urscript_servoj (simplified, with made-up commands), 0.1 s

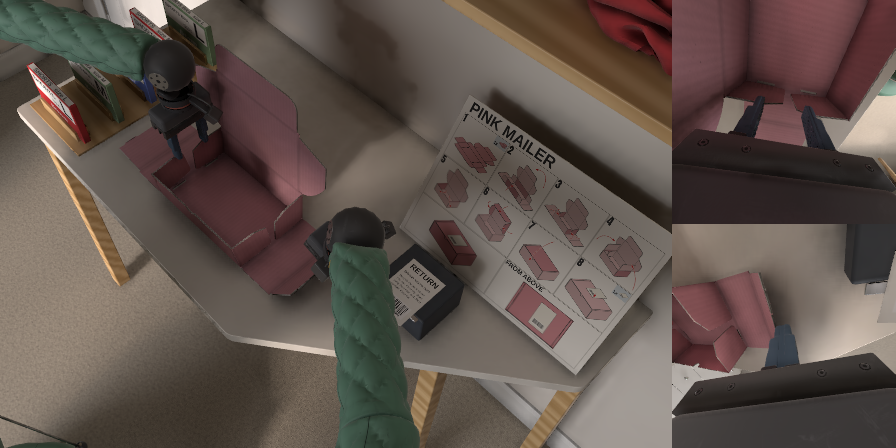R joints 113 48 -117 106 -63 63 -136, 757 -187 70, -2 34 -94, 7 -94 -35, 0. L joints 104 48 -101 110 98 -87 -26, 736 202 88, 1 0 -100, -100 -6 -1, 53. Torso joints 443. Base. Camera 347 -705 1185, 36 43 -82, 76 -65 0
right: servoj([1.9786, 0.8458, -2.0345, 1.8544, -1.1049, 1.0932, -2.3760])
right: rq_move(255)
left: servoj([1.8199, 0.8367, -1.7541, 1.9117, 1.7168, -1.5119, -0.4587])
left: rq_move(133)
set_torso([0.443])
set_base([0.000, 0.000, 0.0000])

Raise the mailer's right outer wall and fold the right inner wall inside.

right: servoj([1.9719, 0.8160, -2.0093, 1.8541, -1.0743, 1.0718, -2.3531])
left: servoj([1.8131, 0.8372, -1.7582, 1.9108, 1.7139, -1.5070, -0.4610])
left: rq_move(131)
set_base([0.000, 0.000, -0.0003])
